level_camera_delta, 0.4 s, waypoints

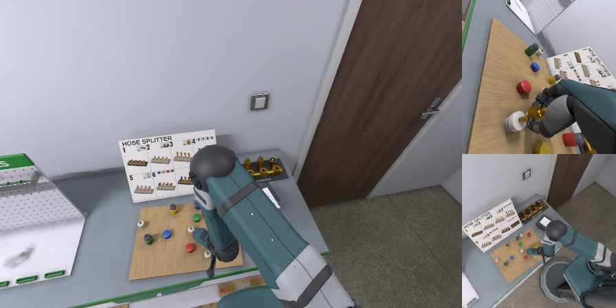R -101 895 362, 5 97 22, -80 -9 59, 24, tips 16 29 124, 24 67 125, 7 69 125. Base. Camera 928, 0 73 69, 100 0 0

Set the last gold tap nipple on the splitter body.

R500470500500500500485t503526490i498487496m499484494 B500500500
